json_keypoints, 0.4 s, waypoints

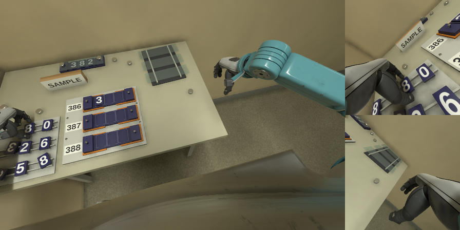R 455 -289 98, 0 0 -100, 100 0 0, 66, tips 15 6 125, 21 87 125, 4 87 125. L 492 436 27, 1 0 -100, -100 -6 -1, 33, tips 15 -14 125, 15 -80 125, 6 -44 74. Base. Camera 134 -16 556, 46 -12 -88, -25 -97 0
{"right": {"points": [455.4, -288.4, 217.9, 412.3, -288.8, 97.9, 498.4, -288.6, 97.8], "thumb": [15.0, 6.0, 124.5], "index": [20.9, 87.3, 125.5], "middle": [3.7, 87.0, 125.4]}, "left": {"points": [490.0, 436.2, 147.1, 465.1, 434.3, 26.8, 518.0, 437.3, 27.5], "thumb": [14.7, -13.6, 124.8], "index": [14.6, -79.7, 125.4], "middle": [6.0, -43.6, 74.2]}, "base": [0.0, 0.0, 0.000]}

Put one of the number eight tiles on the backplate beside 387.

{"right": {"points": [455.5, -287.8, 217.8, 412.0, -288.2, 97.8, 498.8, -288.0, 97.8], "thumb": [15.0, 5.8, 124.6], "index": [20.9, 88.0, 125.5], "middle": [3.8, 86.9, 125.4]}, "left": {"points": [490.0, 436.2, 147.1, 476.5, 435.0, 26.9, 506.6, 436.7, 27.3], "thumb": [14.7, -22.9, 124.9], "index": [14.6, -67.7, 125.4], "middle": [6.0, -43.7, 73.6]}, "base": [0.0, 0.1, -0.001]}
